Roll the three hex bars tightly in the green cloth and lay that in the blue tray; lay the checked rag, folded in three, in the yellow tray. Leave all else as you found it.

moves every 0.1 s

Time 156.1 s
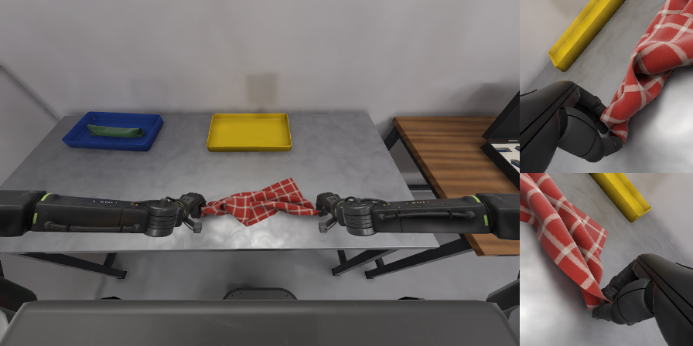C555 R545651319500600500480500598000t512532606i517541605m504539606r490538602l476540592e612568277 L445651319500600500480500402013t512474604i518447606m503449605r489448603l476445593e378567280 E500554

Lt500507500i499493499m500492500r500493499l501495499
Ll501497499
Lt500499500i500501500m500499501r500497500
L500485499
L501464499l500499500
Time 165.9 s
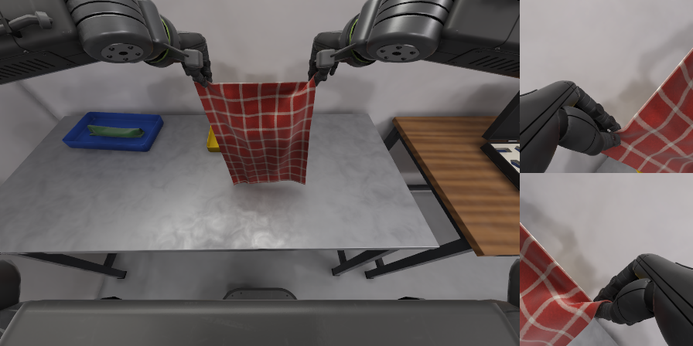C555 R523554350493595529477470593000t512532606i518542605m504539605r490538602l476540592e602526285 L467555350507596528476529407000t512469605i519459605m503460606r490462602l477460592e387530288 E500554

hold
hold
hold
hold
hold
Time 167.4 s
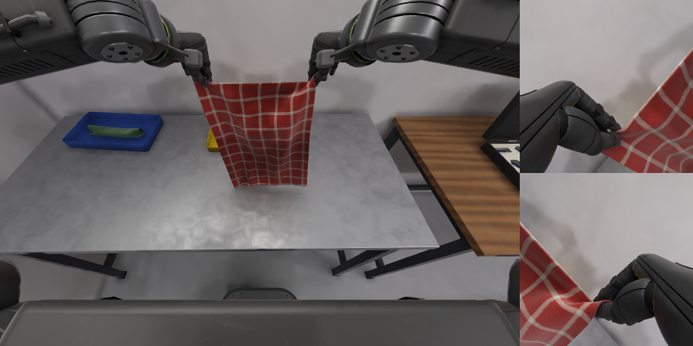C555 R523554350493595529477470593000t512532606i518542605m504538605r490538602l476540592e602526285 L467555350507596528476529407000t512469605i519459605m503460606r490462602l477460592e387530288 E500554

hold
hold
hold
hold
hold
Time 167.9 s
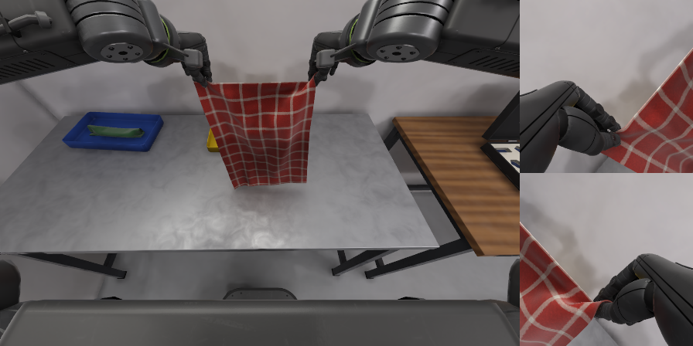C555 R523554350493595529477470593000t512532606i518542605m504538605r490538602l476540592e602526285 L467555350507596528476529407000t512469605i519459605m503460606r490462602l477460592e387530288 E500554

hold
hold
hold
hold
hold
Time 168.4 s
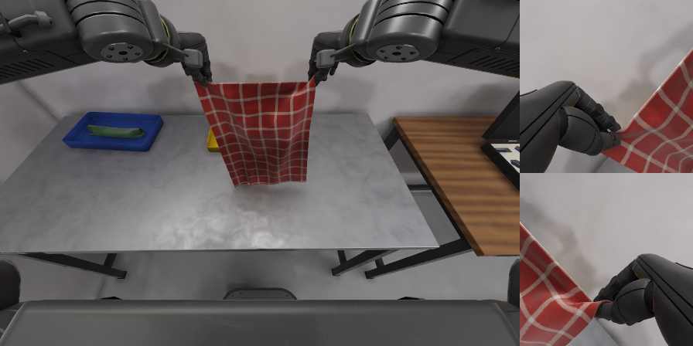C555 R523554350493595529477470593000t512532606i518542605m504538605r490538602l476540592e602526285 L467555350507596528476529407000t512469605i519459605m503460606r490462602l477460592e387530288 E500554

hold
hold
hold
R501515509499499500500 L501510509499500501500
R501529520497499500500 L501520519498500501500
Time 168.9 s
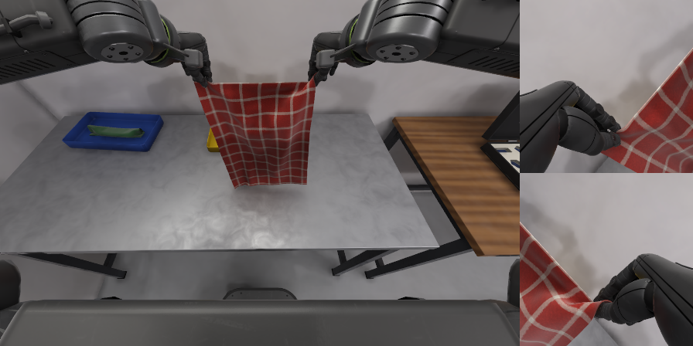C555 R523555350493595529477470593000t512532606i518542605m504538605r490538602l476540592e602527286 L467555351507596528476529407000t512469605i519459605m503460606r490462602l477460592e388530288 E500554

R501540532496499499500 L501530531496500501500
R501542540495500499500 L500535539496500501500
R501541543495500499500e483515522 L500538543495500502500
R500540543495500499500e481514522 L499539543495500502500
R500539543496500499500e478514523 L499539543495500502500
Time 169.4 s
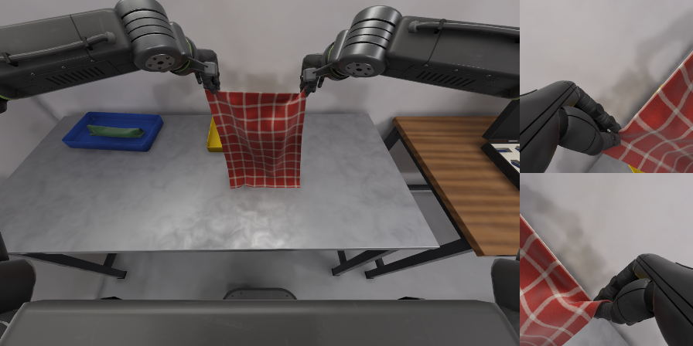C555 R523571365494597522476478594000t512532606i518542605m504539605r490538602l476540592e597533293 L467569365505598521475522406000t512469605i519459605m503460606r490462602l477460592e393535295 E500554

R501539543496500499500 L499539543496500501500
R501540544496500498500 L499539544496500501500
R501540540495501498500 L499540540496500501500e524517520
R500540517496501499500 L499541517496500501500e514514512
R501540491497501499500 L499541490497500501500e498515501
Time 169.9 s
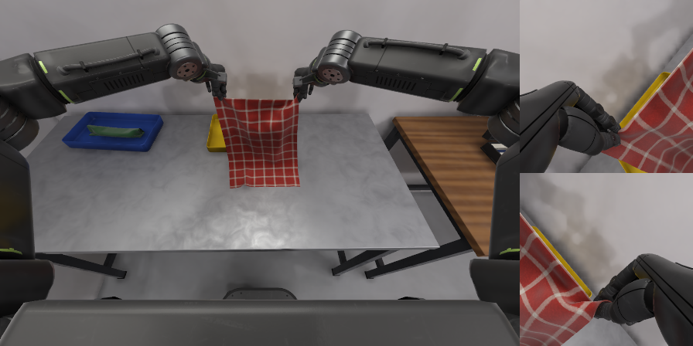C555 R523587381496599514476485596000t512533606i518542605m504539606r490538602l476540592e588539301 L467585381504599514475515404000t512469605i519459605m503460606r490462602l477460592e401542302 E500554

R501540469498500499500 L500540468498500501500e489517495
R501539459498500499500 L500539457e484517491
R500540456 L500541455498500501500
R500541457497500499500 L500543456497500501500
R500542458 L500543457
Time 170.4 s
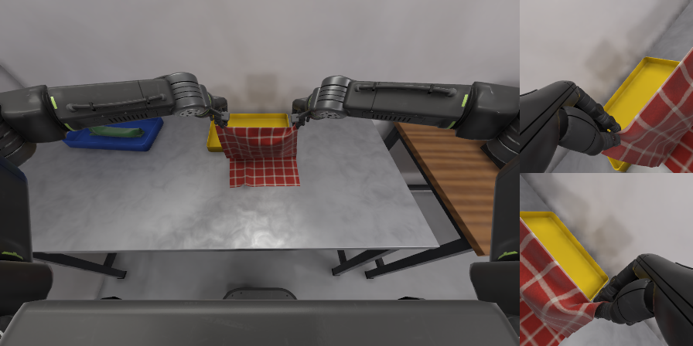C555 R523603367497599512476488596000t512533606i518542605m504539606r490538602l476540592e593546299 L467601367502599512475512404000t512469605i519459605m503460606r490462602l477460592e396548300 E500554

R500541457497500500500e511518493 L500543456497500501500
R500541456497500500500 L500542455497500500500
R500540455497500499500 L500541454497500500500
R500540456497500499500 L500541454497500500500e493519493
R500540457497500499500 L500541455497500501500e495520494
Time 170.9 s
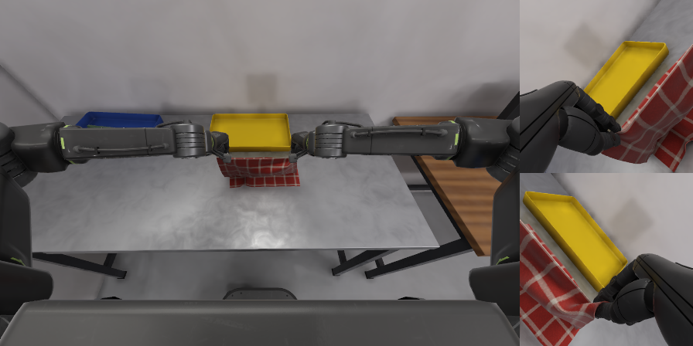C555 R523618352498600509476491597000t512533606i518542605m504539606r490538602l476540592e597554296 L467617351502600509475509404000t512469605i519459605m503460606r490462602l477460592e391557297 E500554

R499540457497500500500 L500541456497500501500
R500540457497500500500 L500542455497500501500
R500540457497500499500 L500541455497500501500
R500540457497500499500e500525495 L500541455497500501500
R499540457497500499500e498525496 L500541455497500500500
